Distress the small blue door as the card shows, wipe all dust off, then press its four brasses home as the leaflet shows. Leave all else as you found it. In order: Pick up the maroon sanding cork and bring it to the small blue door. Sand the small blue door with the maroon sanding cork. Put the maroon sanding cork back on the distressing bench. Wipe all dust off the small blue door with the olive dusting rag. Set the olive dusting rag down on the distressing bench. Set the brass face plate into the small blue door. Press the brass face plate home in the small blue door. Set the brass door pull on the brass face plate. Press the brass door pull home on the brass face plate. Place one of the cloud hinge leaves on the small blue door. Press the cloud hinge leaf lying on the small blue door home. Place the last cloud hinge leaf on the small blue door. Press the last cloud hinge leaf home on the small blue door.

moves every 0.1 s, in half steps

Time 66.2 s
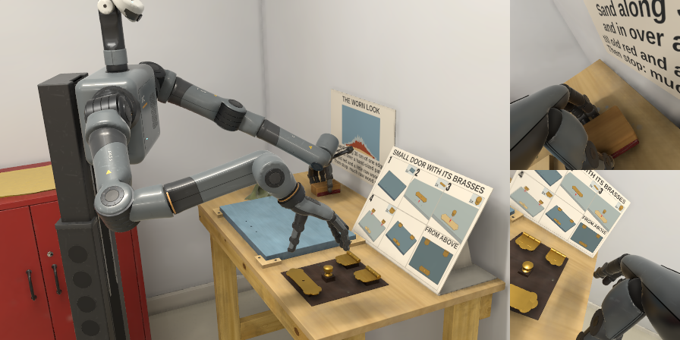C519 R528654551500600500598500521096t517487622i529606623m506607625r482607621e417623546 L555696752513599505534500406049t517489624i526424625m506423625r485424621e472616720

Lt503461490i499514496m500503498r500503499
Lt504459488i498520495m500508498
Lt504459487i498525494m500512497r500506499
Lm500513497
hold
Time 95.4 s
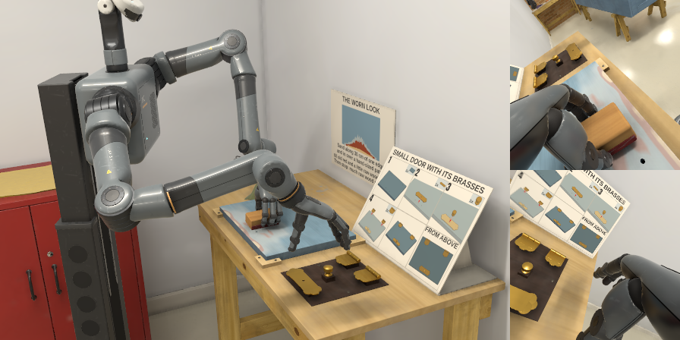C519 R528654552500600500598500521096t517487622i529606623m506607625r482607621e418623546 L494690674483598506465489593047t517486623i526423625m506423624r485423621e477560727

L457514603
L458514602503502503500
R501500503 L462510584491502501500
R499500502 L470508562478500496500
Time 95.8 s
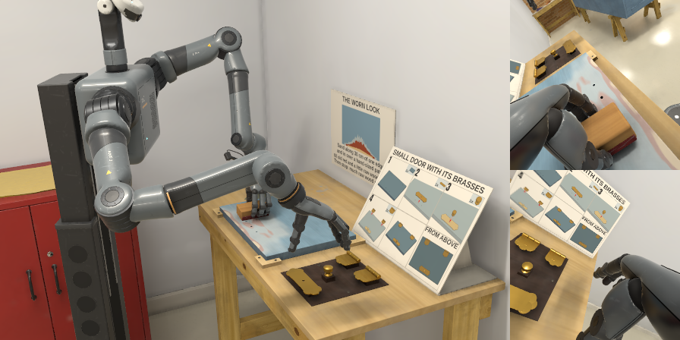C519 R528654551500600500598500521096t517487622i529606623m506607625r482607621e418623546 L486690691484599502466492594047t517486623i526423625m506423624r485423621e470561748

L491510531476500491500
L509510499476500491500
R501500498 L526510478481498493500e452586561
L538508450491498495500
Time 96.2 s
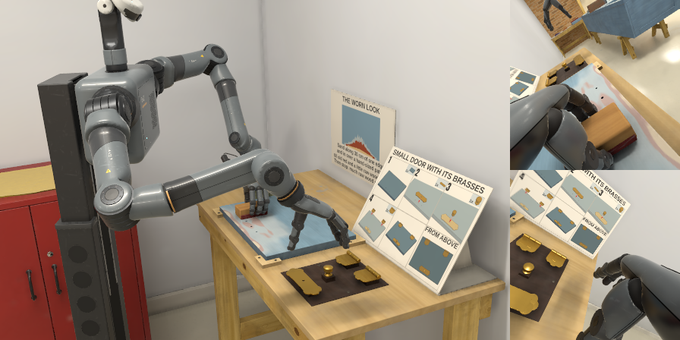C519 R528653552500600500598500522096t517487622i529606623m506607625r482607621e417623546 L487691692490598485465511593047t517487623i526423625m506423624r485423621e456578770

L544506418
R504506495 L544504399
R505506491 L555500377i499513496m500503500r500504500
R507510488 L505502493502500501500r500504500 B500500499
